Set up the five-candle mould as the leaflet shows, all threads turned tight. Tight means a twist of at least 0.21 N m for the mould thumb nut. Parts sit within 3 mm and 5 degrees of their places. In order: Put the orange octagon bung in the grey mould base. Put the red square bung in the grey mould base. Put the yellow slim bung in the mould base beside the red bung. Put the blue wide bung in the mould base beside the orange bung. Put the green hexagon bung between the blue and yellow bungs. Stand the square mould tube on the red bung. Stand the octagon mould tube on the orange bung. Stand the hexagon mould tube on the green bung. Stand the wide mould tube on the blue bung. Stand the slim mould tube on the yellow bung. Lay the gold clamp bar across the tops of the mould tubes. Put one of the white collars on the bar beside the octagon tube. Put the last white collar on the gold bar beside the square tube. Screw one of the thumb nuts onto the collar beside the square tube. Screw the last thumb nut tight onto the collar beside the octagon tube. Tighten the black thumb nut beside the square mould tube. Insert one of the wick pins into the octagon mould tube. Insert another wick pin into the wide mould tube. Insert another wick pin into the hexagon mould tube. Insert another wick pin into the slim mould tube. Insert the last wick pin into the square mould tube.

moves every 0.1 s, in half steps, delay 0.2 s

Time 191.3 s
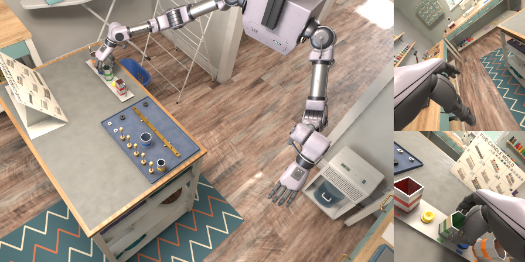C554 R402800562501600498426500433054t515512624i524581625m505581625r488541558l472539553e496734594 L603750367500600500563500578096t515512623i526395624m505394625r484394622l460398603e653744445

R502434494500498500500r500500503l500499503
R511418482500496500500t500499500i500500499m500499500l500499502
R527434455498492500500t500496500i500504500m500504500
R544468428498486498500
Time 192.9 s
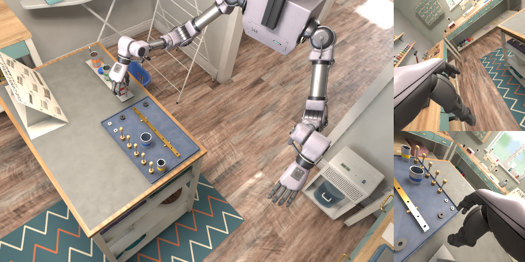C554 R434782507500600499457500410062t515508624i524586625m505585625r489541566l473538559e507749576 L603750367500600500563500578096t515512623i526395624m505394625r484394622l460398603e653744445

R555500408500482500500
R553500410500482500500
R553500408500482500500
R555498408500482500500
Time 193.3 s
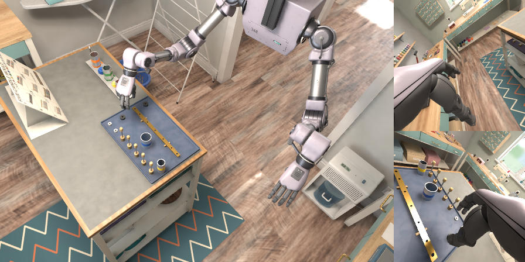C554 R446782486500600499470500405062t515508624i524586625m505585625r489541566l473538559e514751558 L603750367500600500563500578096t515512623i526395624m505394625r484394622l460398603e653744445

R555498408500482500500
R553500410500482500500
R547516416500484500500
R538540433500486500500
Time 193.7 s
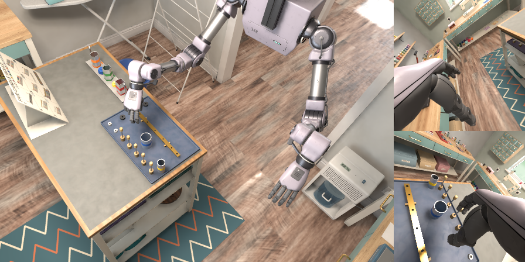C554 R458782466500600500484500401062t515508624i524586625m505585625r489541566l473538559e521749540 L603750367500600500563500578096t515512623i526395624m505394625r484394622l460398603e653744445

R525552461
R511548484
R502536500500500502500
R498522502
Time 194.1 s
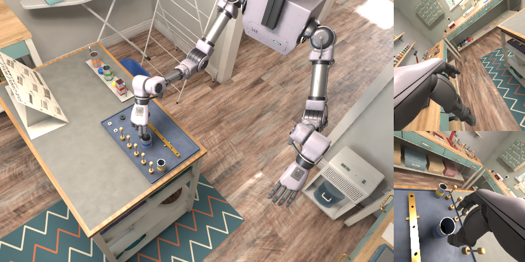C554 R467789451501600500493500400062t515508624i524586625m505585625r489541566l473538559e525745529 L603750367500600500563500578096t515512623i526395624m505394625r484394622l460398603e653744445

R500510500
hold
R500500500
hold
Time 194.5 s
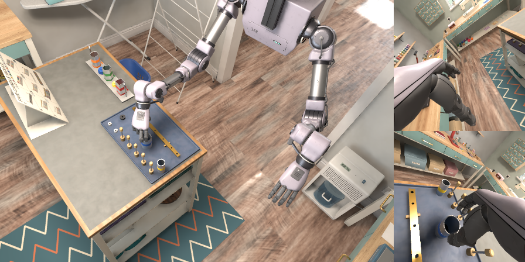C554 R467794451500600500494500400062t515508624i524586625m505585625r489541566l473538559e526745529 L603750367500600500563500578096t515512623i526395624m505394625r484394622l460398603e653744445

hold
R500512500
R500530500
R500540500
R500538500
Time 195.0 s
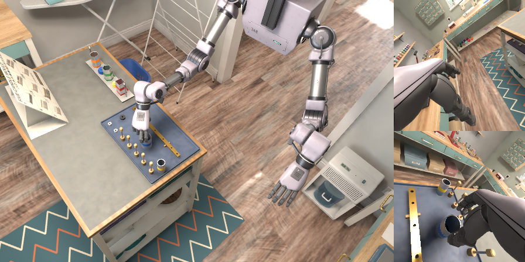C554 R467796451500600500494500400062t515508624i524586625m505585625r489541566l473538559e526745529 L603750367500600500563500578096t515512623i526395624m505394625r484394622l460398603e653744445

R500526500
hold
hold
Rt500501500
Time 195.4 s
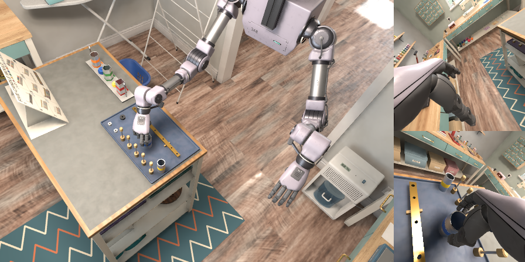C554 R467803451500600500494500400062t515508624i524586625m505585625r489541566l473538559e525744529 L603750367500600500563500578096t515512623i526395624m505394625r484394622l460398603e653744445

Rt500505500i500496500m500496500
Rt500506500i500495500m500495500
Rt500505500m500495500
Rt500504500i500495500m500495500
Rt500504500i500495500m500495500
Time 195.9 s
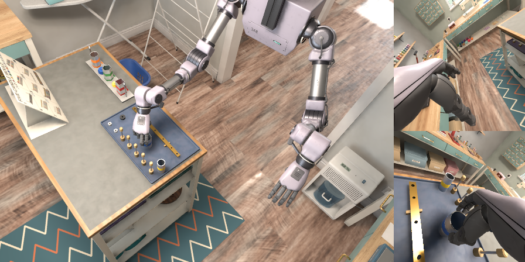C554 R467803451500600500493500400054t515513624i524582625m505581625r489541566l473538559e525744529 L603750367500600500563500578096t515512623i526395624m505394625r484394622l460398603e653744445

Rt500504500i500495500m500495500
Rt500499500i500495500m500499500
Rt500510499m500496499
Rt502527495i499489498m500489497r500500497l500500498
Rt504541487i499482495m500482494
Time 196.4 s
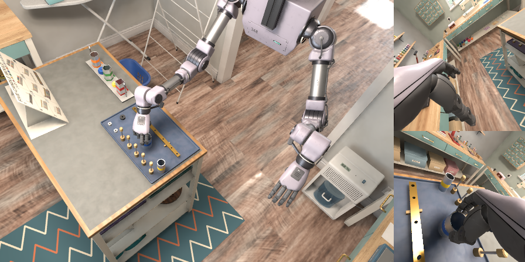C554 R467803451500600500493500400047t515514624i523576626m505577625r489541566l473538559e525744529 L603750367500600500563500578096t515512623i526395624m505394625r484394622l460398603e653744445

Rt504541486i498480495m500480493r500500497l500500497
Rt504542485i498477494m500477492r500500497
Rl500500498
Rt505541485r500500497l500500498
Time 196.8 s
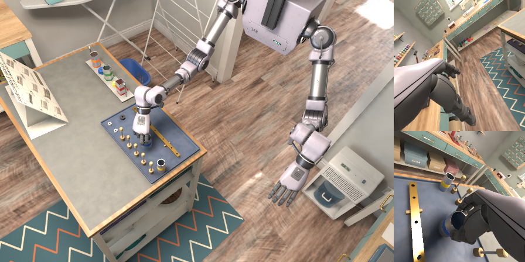C554 R467803451500600500493500400043t514518624i523576625m505577625r489541562l473538557e525744529 L603750367500600500563500578096t515512623i526395624m505394625r484394622l460398603e653744445

Rt505534489i499482496m500481494r500501497l500500498
R500482500t505530492i499484497m500483496l500501498
R500456500r500501497l500501498
R498426500m500483495r500501498l500501498
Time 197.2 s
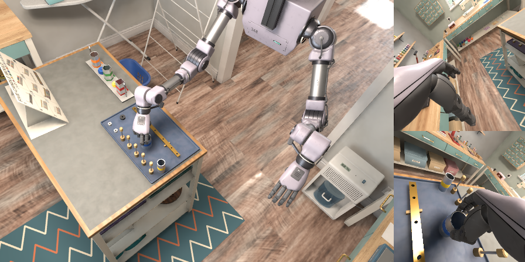C554 R467803451500600500493500400043t514518624i523576625m505577625r488541558l473538554e525744529 L603750367500600500563500578096t515512623i526395624m505394625r484394622l460398603e653744445

R500406500500498498500
R498394502500500498500t503535489i498481496m500482494r500501499l500501499
R494394506500502500500t504539487i498479495m500480493l500501499
R481414529500510500500t504542484i498477494m500478492l500501499
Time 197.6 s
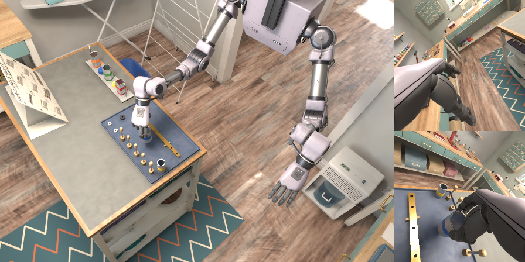C554 R467785451500600500494500400043t515518625i523576625m505576626r488542556l473539552e526745529 L603750367500600500563500578096t515512623i526395624m505394625r484394622l460398603e653744445

R462440557500522498500
R451468580500528498500
R447488586500530500500
R443498590500534500500
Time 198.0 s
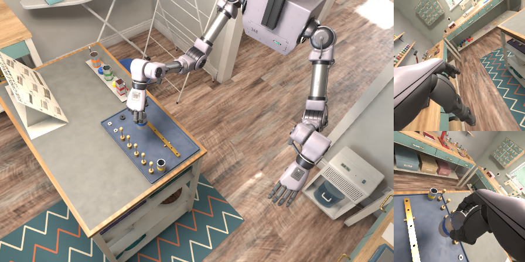C554 R461769460500600499482499402043t515518624i523576625m505576625r488543556l472540551e522745532 L603750367500600500563500578096t515512623i526395624m505394625r484394622l460398603e653744445

R443502592500534500500
R441500592502534500500
R443500592502532498500
R443500590500532500500
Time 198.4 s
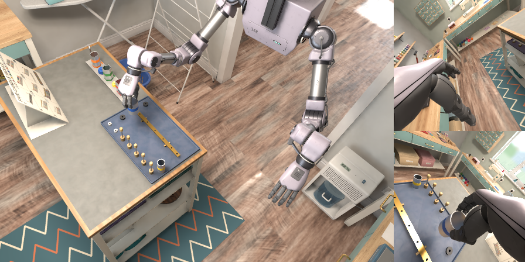C554 R449768480500600499458499409043t514518624i523576625m505576625r488543556l472540551e516750548 L603750367500600500563500578096t515512623i526395624m505394625r484394622l460398603e653744445

R443502592500534500500
R443500592500534500500
R443500590500534500500
R443500592502534500500
